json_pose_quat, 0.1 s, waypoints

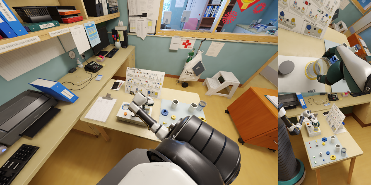R 360 -437 905, 0 0 -100, 5 -100 0, 52, tips 15 12 124, 24 79 125, 7 80 125, -10 42 56, -22 42 51. Base. Head -43 45. Camera 50 -60 1561, 52 -48 -71, -68 -73 0
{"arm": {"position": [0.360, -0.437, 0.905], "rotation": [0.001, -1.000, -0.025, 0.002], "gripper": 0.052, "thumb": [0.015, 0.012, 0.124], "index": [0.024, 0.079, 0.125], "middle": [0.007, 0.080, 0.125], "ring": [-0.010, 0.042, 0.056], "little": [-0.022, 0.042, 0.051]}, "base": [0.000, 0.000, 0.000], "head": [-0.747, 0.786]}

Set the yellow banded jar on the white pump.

{"arm": {"position": [0.361, -0.437, 0.902], "rotation": [0.000, -1.000, -0.019, -0.003], "gripper": 0.038, "thumb": [0.016, 0.035, 0.121], "index": [0.022, 0.068, 0.123], "middle": [0.006, 0.069, 0.123], "ring": [-0.010, 0.042, 0.057]}, "head": [-0.737, 0.787]}
